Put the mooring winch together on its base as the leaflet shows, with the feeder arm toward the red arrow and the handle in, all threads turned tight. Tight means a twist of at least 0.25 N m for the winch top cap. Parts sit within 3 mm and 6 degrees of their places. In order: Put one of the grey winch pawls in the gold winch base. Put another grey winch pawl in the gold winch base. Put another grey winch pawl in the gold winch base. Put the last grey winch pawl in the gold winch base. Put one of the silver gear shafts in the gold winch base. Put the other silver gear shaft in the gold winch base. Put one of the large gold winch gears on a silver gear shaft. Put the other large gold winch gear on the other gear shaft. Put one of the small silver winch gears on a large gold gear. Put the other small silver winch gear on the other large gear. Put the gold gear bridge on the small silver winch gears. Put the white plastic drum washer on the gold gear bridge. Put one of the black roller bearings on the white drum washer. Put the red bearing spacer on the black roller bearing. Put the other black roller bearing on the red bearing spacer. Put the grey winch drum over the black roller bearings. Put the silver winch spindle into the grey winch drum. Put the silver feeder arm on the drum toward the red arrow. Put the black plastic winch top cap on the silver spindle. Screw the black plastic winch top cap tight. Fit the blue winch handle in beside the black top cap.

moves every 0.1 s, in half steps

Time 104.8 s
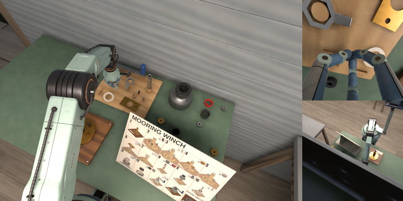C559 R451702392500600500441500419005t500490646i508505646m491505646e446598315

R500498502
hold
R498498499500504500500
R488492482501520504500
R478484466503540505500
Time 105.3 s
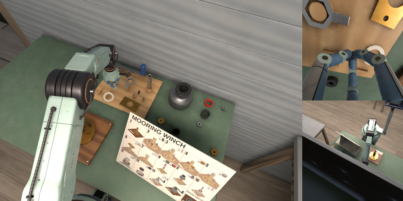C559 R450701391499600500436500423005t500490646i508505646m491505646e446596314

R469478456504552507500
R466476453502554510500
R466476453500556510500m506495496
R469478454500556510500
R469480458500550510500
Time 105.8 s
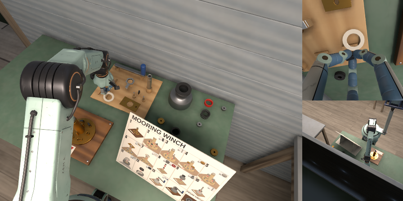C559 R441695378493600506407495465005t500490646i508505646m490505646e444579305

R475482465500542508500
R487490479499524506500
R496498493499508502500t500505497i495496497m505496497
Rt500504498i496497498m504497498
hold
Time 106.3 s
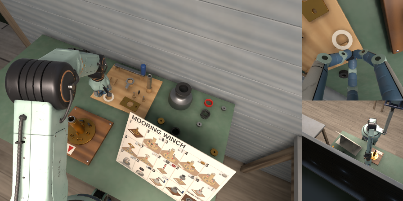C559 R437692373490599507402491484005t500489646i508505646m490505646e443574302

B499499500
B493495500
R500498500 B482487500
B470479500
B461473500
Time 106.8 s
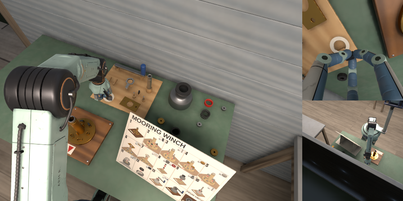C559 R439693366490599507402491484005t500489646i508505646m490505646e445574293

B459472501
B462474501
B469479500
B482487500
R499504504
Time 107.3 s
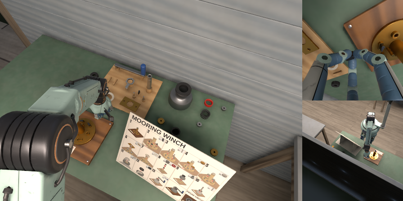C559 R444692342490599508402491484005t500489646i508505646m490505646e450574271

hold
hold
hold
hold
hold
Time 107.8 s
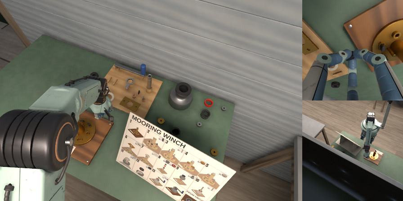C559 R444692344490599507402491484005t500489646i508505646m490505646e450574272

hold
R494500475499516504500
R487498445500534508500
R483496426498546511500
R477498419496554511500
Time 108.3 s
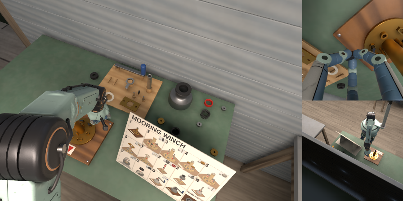C559 R441692334487599509401486506005t500489646i508505646m490505646e450568266

R471498421495556514500
R466498424495556515500t500506497i495496497m505495497
R461498431493558516500i494495496m506495496
R455498441492556516500t500507497
R446500453492554516500
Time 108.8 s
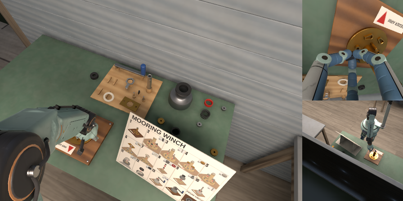C559 R431691314480597514422476557005t500489646i508504646m490505646e447558256

R438500463492554516500
R442498479493544514500
R451500491495532512500
R471500499496518507500
Rt500506497i496497497m505496497
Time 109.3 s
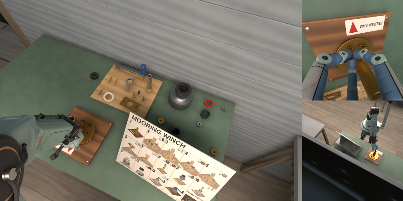C559 R417691308476596517451473583005t500489646i508504646m490505646e442557254

R500498500500500502500t500505498i497498499m504497498
R500500500
R500500500
R500502502i496497498
R500516508
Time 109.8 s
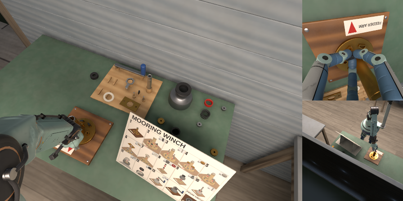C559 R417691309475595517451472583005t500489646i508505647m490505646e442557254

R499530515
R500534516502498500500
R501530512
R500518508
hold
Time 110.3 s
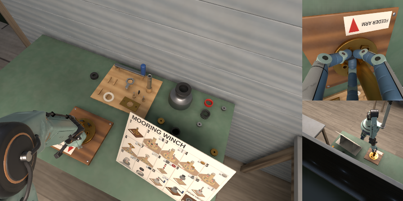C559 R417699312475595517450472582005t500489646i508505647m490505646e441562261

R500500500
hold
hold
R500502500
R500504502499498502500
R500506502
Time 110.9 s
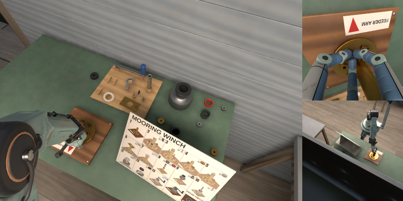C559 R417699312474595517450472582005t500489646i508505647m490505646e441563261

R502508500
R500508500
R500506500
R502504500
R504502499500502498500
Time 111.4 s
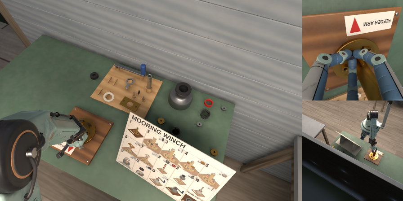C559 R417701312474595517450472582005t500489646i508505647m490505646e442564262

R504502499501502494500
R502502500502502489500
R500504498500504484500
R498504499500504482500
R496504499500504482500t500505497i495496497m504494497
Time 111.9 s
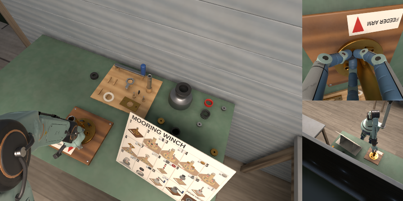C559 R417702312486597518449478583005t500490646i509505647m491506646e438563262

R496504501502504483500t500506496i494496496m505493496
R499502502i493495496m506493496
R500500502501502496500i493496496
Rt500506497i494497497m505494497
R502500500500500500500i493496496
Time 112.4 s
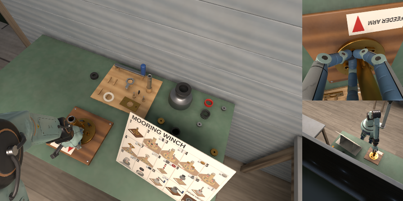C559 R417702312493598519449480584005t500490646i508505646m491506646e435564261

Rm505493496
hold
Rt500505498i495497497m504495497
Rt500502499i498499499m501499499
Rt500499500i501501500m499501500
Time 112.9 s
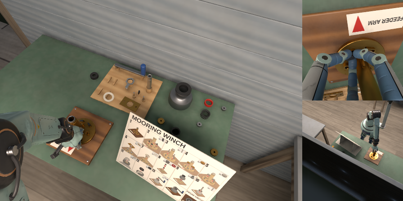C559 R417702312493598519449480584006t500489646i509505646m490506646e435564261

Rt500498500i502501500m498501500
hold
hold
hold
Rm501499500
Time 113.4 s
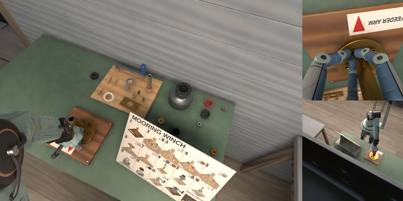C559 R417702312493598519449480584010t500488646i511506647m488507646e435564261

hold
hold
R501482494
R503462487
R505450478
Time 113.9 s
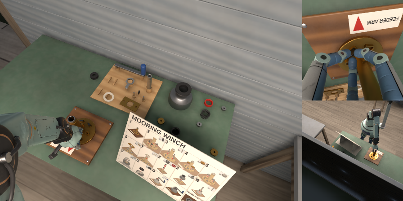C559 R417697310493598519449480584009t500488646i511506646m489506646e436560258

R506450474i501501500m499500500
R504456474t500499500
R502468481
R502484489i501501500m499501500
Rt500499501m499501501
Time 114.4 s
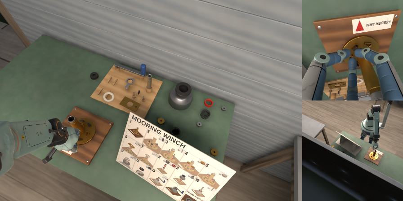C559 R418688305493598519449480584011t500487646i512507646m488506646e438553248

hold
hold
R524488513t500497500i502501500m498501500
R548478530498498499500
R567474548495498497500i502501500
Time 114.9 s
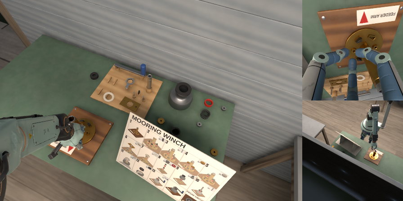C559 R425685310493598518448481583016t500484647i513508646m486508647e441553248

R574476561495498495500
R573484573496496493500
R565496583496496493500
R554508590494498493500
R542520593495498495500
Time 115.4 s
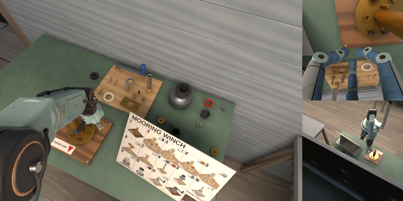C559 R443683331498599512445489583017t500483647i514508646m486508647e447560258

R528532594497498495500
R518538592499496494500
R509534574499498496500
R505528554499500496500
R501516529
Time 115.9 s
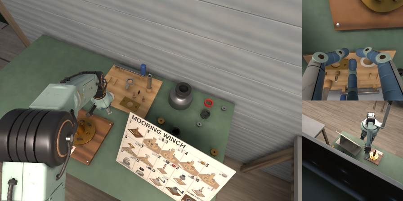C559 R447692351501600509443493582017t500483647i514508646m486508647e448577274

hold
hold
hold
B501500500
R500500502 B507496500
